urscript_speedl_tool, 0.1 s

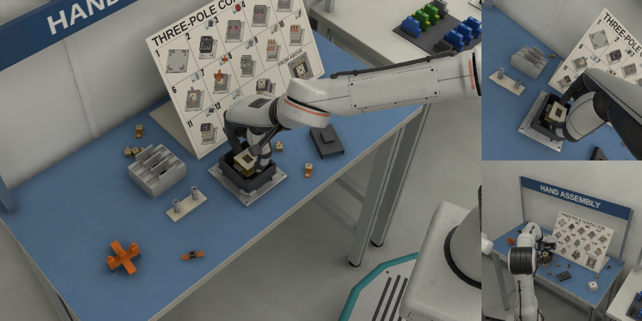R 12 1045 831, 0 100 0, -66 0 75, 27, tips 22 34 177, 21 100 178, 9 63 94, -15 59 84, -31 58 77. Base. Camera 1115, 0 79 62, 100 0 0

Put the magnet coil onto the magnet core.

speedl(in_tool([0.000, 0.000, 0.000, 0.00, 0.00, 0.00]), a=5)
rq_move(200)
set_thumb([0.000, 0.000, 0.000])
set_index([0.000, 0.014, -0.001])
set_middle([0.000, 0.000, 0.000])
set_ring([0.000, 0.000, 0.000])
set_little([0.000, 0.000, 0.000])
set_base([0.000, 0.000, 0.00])
